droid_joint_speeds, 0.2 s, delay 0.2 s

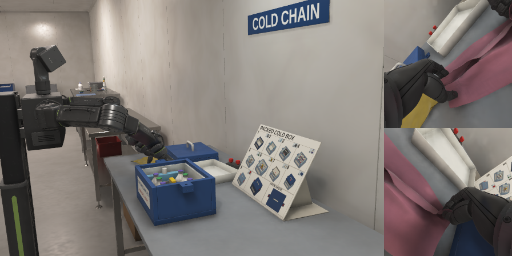R joints 94 48 -121 98 54 -56 70, 558 -267 34, -15 -16 -98, 99 -9 -14, 0, tips 13 37 102, 17 47 105, 3 47 105, -10 43 102, -23 45 92. L joints 87 5 -116 85 47 -61 96, 542 -69 25, 0 0 -100, -100 9 0, 30, tips 12 -18 104, 18 -61 105, 3 -61 105, -11 -59 102, -23 -61 92. Torso joints 720. Base. Camera 120 -1801 563, 33 92 -18, 94 -35 -4

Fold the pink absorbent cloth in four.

[0.01, 0.00, 0.00, 0.01, 0.01, 0.00, 0.00, 1.00, 0.000, 0.000, 0.000, 0.000, 0.000, 0.000, 0.000, 0.000, 0.000, 0.000, 0.000, 0.000, 0.000, 0.000, 0.000, 0.21, 0.04, 0.01, 0.22, 0.14, -0.09, 0.06, 0.55, 0.000, 0.000, 0.000, 0.000, 0.000, 0.000, 0.000, 0.000, 0.000, 0.000, 0.000, 0.000, 0.000, 0.000, 0.000, -0.003, 0.000, 0.000, 0.00]
